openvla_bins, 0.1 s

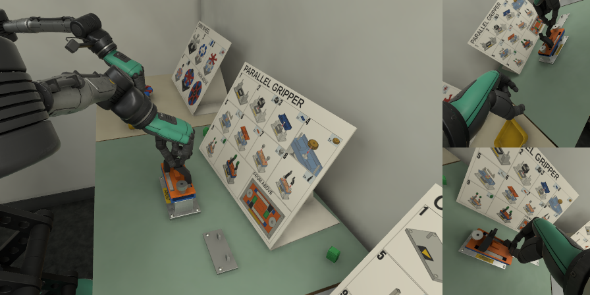R -97 30 668, 1 82 57, 96 -16 21, 1, tips 14 33 124, 16 54 125, 7 45 62, -10 43 56, -22 42 51. L -261 -141 864, -1 84 55, -98 -11 16, 20, tips 15 -22 124, 15 -71 125, 6 -43 74, -9 -40 66, -21 -39 59. Base. Camera 1342, 2 -84 -55

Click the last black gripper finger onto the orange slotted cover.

128 127 127 128 128 128 0 128 128 128 128 128 128 128 128 128 128 128 128 128 128 128 128 128 128 128 128 128 51 128 128 128 128 128 128 128 128 128 128 128 128 128 128 128 128 128 128
